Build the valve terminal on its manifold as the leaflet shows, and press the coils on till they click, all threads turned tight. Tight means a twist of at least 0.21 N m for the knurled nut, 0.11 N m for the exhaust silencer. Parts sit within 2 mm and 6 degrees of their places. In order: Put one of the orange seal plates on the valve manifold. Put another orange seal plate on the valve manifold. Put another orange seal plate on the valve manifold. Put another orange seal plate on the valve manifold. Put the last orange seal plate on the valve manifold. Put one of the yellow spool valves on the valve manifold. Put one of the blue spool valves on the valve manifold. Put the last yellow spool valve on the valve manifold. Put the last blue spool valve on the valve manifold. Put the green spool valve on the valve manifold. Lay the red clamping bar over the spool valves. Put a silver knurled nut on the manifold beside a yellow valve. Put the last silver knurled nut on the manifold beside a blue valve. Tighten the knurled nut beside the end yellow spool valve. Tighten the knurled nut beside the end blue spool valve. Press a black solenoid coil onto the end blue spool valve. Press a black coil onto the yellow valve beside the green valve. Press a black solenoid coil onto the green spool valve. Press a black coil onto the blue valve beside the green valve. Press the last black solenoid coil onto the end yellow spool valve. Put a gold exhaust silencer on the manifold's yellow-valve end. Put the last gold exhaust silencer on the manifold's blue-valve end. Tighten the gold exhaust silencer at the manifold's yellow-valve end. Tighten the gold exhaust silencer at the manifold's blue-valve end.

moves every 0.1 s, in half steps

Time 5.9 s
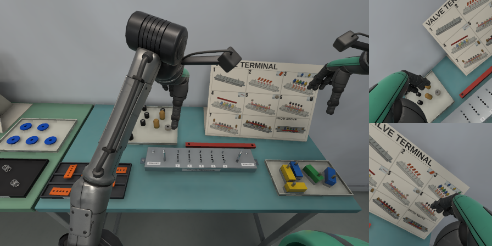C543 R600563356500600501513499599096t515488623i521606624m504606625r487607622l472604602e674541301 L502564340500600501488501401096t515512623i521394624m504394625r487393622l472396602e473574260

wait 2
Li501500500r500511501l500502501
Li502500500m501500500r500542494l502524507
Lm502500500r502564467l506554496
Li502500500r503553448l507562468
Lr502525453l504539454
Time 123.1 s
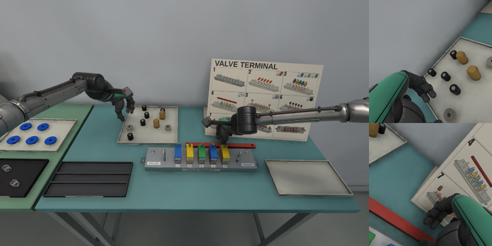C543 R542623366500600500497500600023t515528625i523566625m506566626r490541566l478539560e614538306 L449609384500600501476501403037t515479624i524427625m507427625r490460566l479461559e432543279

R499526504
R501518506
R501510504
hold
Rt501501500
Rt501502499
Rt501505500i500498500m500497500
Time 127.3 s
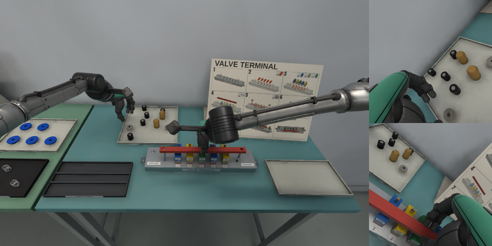C543 R521606342502600499498501600013t515531624i523560625m507560625r490542556l478541551e601526304 L449609384500600501476501403037t515479624i524427625m507427625r490460566l479461559e432544279

R500506498 L502526498498500500500
R500514498 L505552497
R500518500 L503566496
R500516500 L502556498
R500512498 L500542498
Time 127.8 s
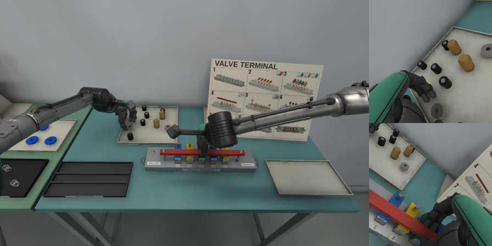C543 R521610342502600499498501600013t515531624i523560625m507560625r490542556l478541551e600528305 L450622384500600499476499403037t515479624i524427625m507427625r490460566l479461559e433548281

R500508498t501510498i500496499m499495499 L500528498
Rt500503499i500499499m500498499 L500514498
Rt500499500i500501500m500501500
Rt500499500i500501500m501502500
Rt500498500i500502500m500503500
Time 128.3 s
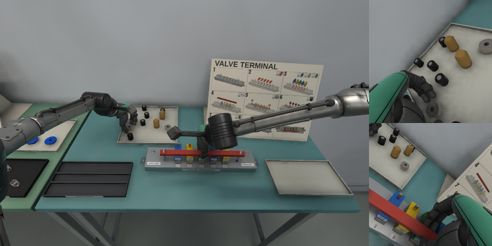C543 R522610342502600500498500600016t515529624i523561625m506561625r490542556l478541551e600529305 L450624384500600500476500403037t515479624i524427625m507427625r490460566l479461559e433550282

Ri500502500
hold
hold
Rm501502501
Rt500501500m501503501
R500498500t500499500i500503501m501505501
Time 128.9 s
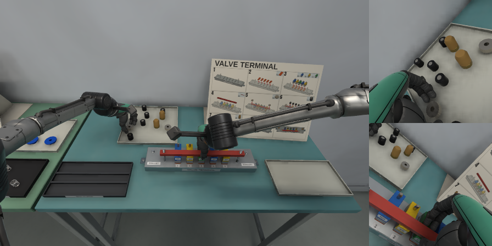C543 R522610342502600500498500600019t515529624i523563625m507562625r490542556l478541551e600529305 L450624383500600500476500403037t515479624i524427625m507427625r490460566l479461559e433550282

R502484500500498500500t500493500i500511501m501513501r500498503l501498502
R513466498500496500500i500510500m500514500r500498506l500498505
R548458494500490500500i500506500m500512500r500498506
R585460490500484500500m499503500r500500503e600468474
R610464486500478502500m499497500r500500502l501500502e624472460
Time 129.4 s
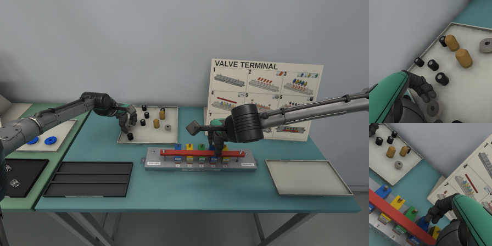C543 R530603341502600500492500600038t515522624i523572625m507577625r490540562l478539556e612524302 L449625384500600500476500403037t515479624i524427625m507427625r490460566l479461559e433550282

R618466486500476502500r500500502e635480446
R620470486500476500500l501500502
R618472486500476500500r500500502l500500502
R618474486498476500500m500499500r500500502
R618474486498478500500r500500502l500500502e616530402
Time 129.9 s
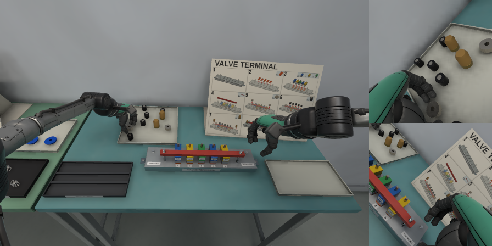C543 R561595337501600501471500596036t515521624i523572626m506573625r490540565l479539558e647525284 L449624384500600500476500403037t515479624i524427625m507427625r490460566l479461559e433550282

R618474486498478500500e605542394
R616478485500476500500e591566394
R610484486498478500500e576578399
R599486488498480500500
R579494491498484500500
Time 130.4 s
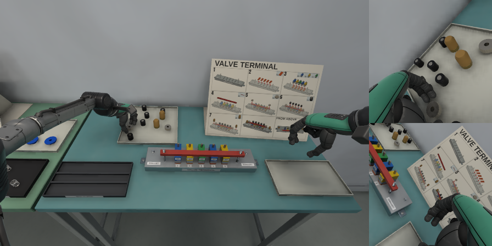C543 R590590334500600501453499588036t515521624i523572626m506572625r490540566l479539560e668541258 L450624383500600500476500403037t515479624i524427625m507427625r490460566l479461559e433550282

R556500493498490500500
R531502497498494500500
hold
R502500500500500498500
hold
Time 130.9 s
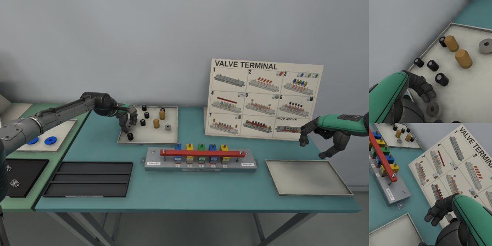C543 R598590333500600500448500586036t515521624i523572626m506572625r490540566l479539560e670546252 L450624384500600500476500403037t515479624i524427625m507427625r490460566l479461559e433550282

hold
Lt500498500i500503500m500502500
Lt500495500i500508500m500508500
Li500510500m500510500
Lt500496500i500505500m500505500
Lt500496500i500504500m500504500
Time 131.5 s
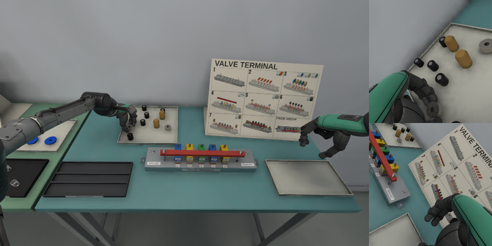C543 R598590333501600500448500586036t515521624i523572626m506572625r490540566l479539560e670546252 L450624384500600500476500403025t515475624i524435625m507435625r490460566l479461559e433550282

Lt500501500i500501500m499500500
Lt500495499i500504499m500503499r500500499
Lt501488497i499506498m500506498r500500497l501499498
Lt501483495i499508497m500508497
Li499507498r500500497l501500497
L500496500t501484496i499508498m499508497r500500497l500500498
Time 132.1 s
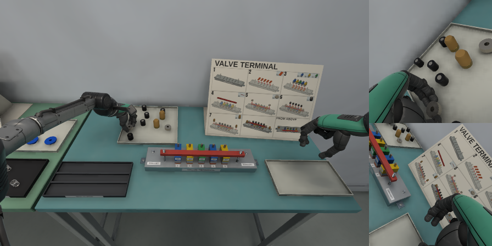C543 R598590333501600500448500586036t515521624i523572626m506572625r490540566l479539560e670546252 L450624384500600500476500403021t515472624i524437625m506436625r490460563l479460557e433550282

L504478499500502500500l500500498
L517456493500506500500i498509498r500500497l500500498
L554448479500518500500l500499498e492472488
L591452465500528500500r500499497l500499498
L613460454500534500500
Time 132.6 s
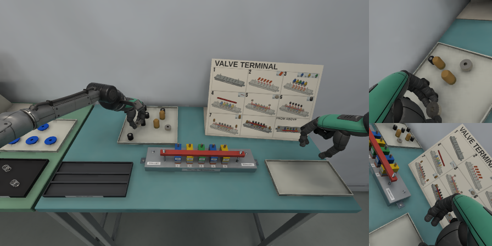C543 R598590333501600500448500586036t515521624i523572626m506572625r490540566l479539560e670546252 L463614379500600500462500407020t515473624i523437626m506437625r490459559l479460553e431545279

L622464452498536500500t501486496i499508497r500499498l500499498
L624470450498536500500e506480503
L624474450498536500500i499507498m500506498r500499498l500499498e512478510
L626474450498536498500m500507498e517480517
L626474450500536498500t501484496i499508498r499499499
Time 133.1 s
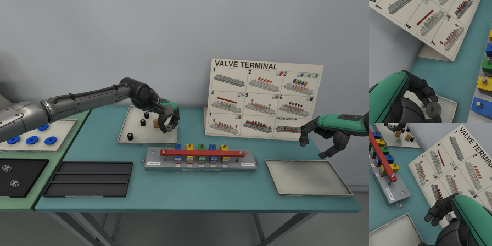C543 R598590333501600500448500586036t515521624i523572626m506572625r490540566l479539560e670545252 L495607366500600500435500424021t515472624i523437625m506437625r490458556l478458551e433540280

L626480450500536498500t501485496r499498499
L626478452500536498500
L624482450498536500500t501486496r500499500e544486540
L624482450498536500500t501487497i499507498m500507497e550484541
L624482450500536498500t501488497m500506497e554490542
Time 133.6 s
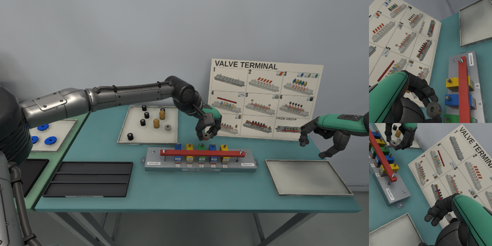C543 R598590333501600500448500586036t515521624i523572626m506572625r490540566l479539560e670546252 L528602354499600500414499449021t515473624i524437625m506437625r490457556l478458551e443537289

L622486450498534498500e558498542
L611490456498530498500t501488497i499506498e558496538
L593494463500526498500
L563504476500518498500t501487497i499507498
R498498500 L535512486500510500500t501486496
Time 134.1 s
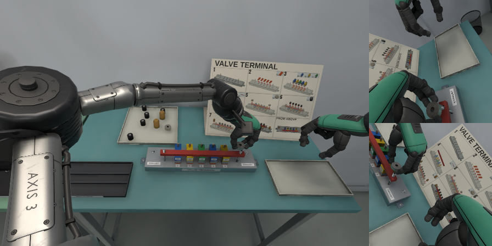C543 R598590333501600500448500586036t515521624i523572626m506572625r490540566l479539560e670546252 L552601344500600499405499470021t515473624i524437625m506437625r490457556l478458551e456536298

L513512494500504500500
hold
L500498500500500498500m500507498
hold
hold
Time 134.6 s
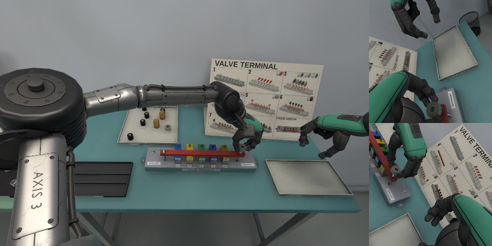C543 R597590333501600500448500586036t515521624i523572626m506572625r490540566l479539560e670546252 L553602344500600499404500471021t515473624i524437625m506437625r490457556l478458551e458537299

L502500500
L502500502498500498500
L502500502
L500504502t501488497
L500506500
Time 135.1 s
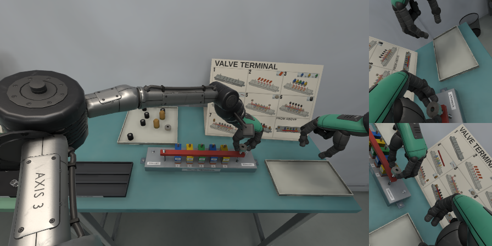C543 R597590333501600500448500586036t515521624i523572626m506572625r490540566l479539560e670546252 L553602344501600499404501471021t515473624i524437625m506437625r490457556l478458551e458538299

L500508498
L500510498
L500512500
L500512500m500506497
L500512500
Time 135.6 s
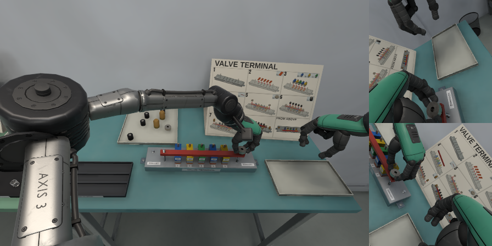C543 R597590333501600500448500586036t515521624i523572626m506572625r490540566l479539560e670546252 L553606344501600499404501471021t515473624i524437625m506437625r490457556l478458551e458540299

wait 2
Lt501486497
Lt501485496i499508498m500507498
Lt500489497i499506498m500505498
Lt500496499i500502499m500502499
Lt500501500i500499500m500499500
L500500500t500501500i500498500
L498496500i500499500
L498480502500498500500t500501500i500499500m500499500
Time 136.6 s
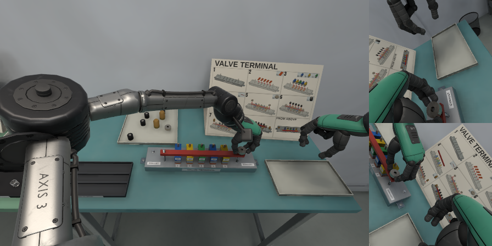C543 R597590333501600500448500586036t515521624i523572626m506572625r490540566l479539560e670546252 L553605344501600499404501471024t515475624i524435625m506435625r490457556l478458551e458540300

L489464506500490500500t500504500i500496500m500496500e495470491
L459464526500464502500t500507500i499490500m500491500r500502504l500502504e477458478
L425474546500440502500t500504500i499492500m500492500r500501503l500501503e467452468
L405490559500426502500r500502507l501502506e468448464
L398498564500420500500r500500504l501500503
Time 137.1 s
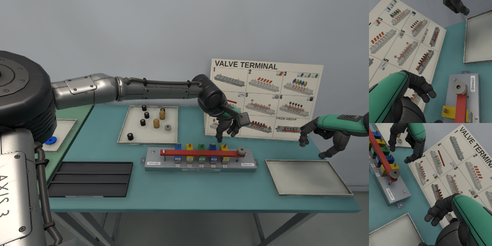C543 R597590333501600500448500586036t515521624i523572626m506572625r490540566l479539560e670546252 L537599354501600499426500433038t515480624i523426625m506427625r490459561l478460556e452530294

L398504566502418502500r500500504l500500503
L398510564502418502500r500500502l500500502e484492485
L400512566502420502500r500500502e487508494
L398516566499420504500e487526502
L398516566499418504500r500500502l501500501
